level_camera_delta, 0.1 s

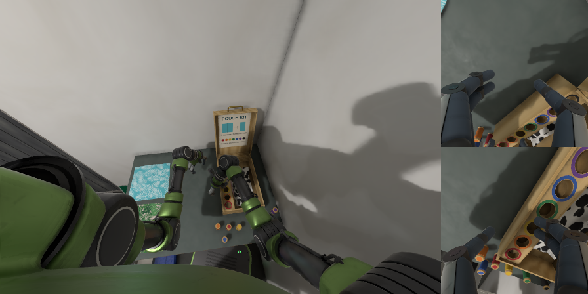R -12 857 309, 0 100 0, 74 0 68, 65, tips 0 -42 146, 12 40 146, -12 40 147. L -140 858 451, -1 100 0, 74 1 68, 66, tips 0 42 146, 12 -41 147, -12 -41 147. Base. Camera 976, 0 82 58, 100 0 0

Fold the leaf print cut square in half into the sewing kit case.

R500500500500500500501t500500500i500500500m500500500 L500500500500500500501i500500500m500500500 B500500535
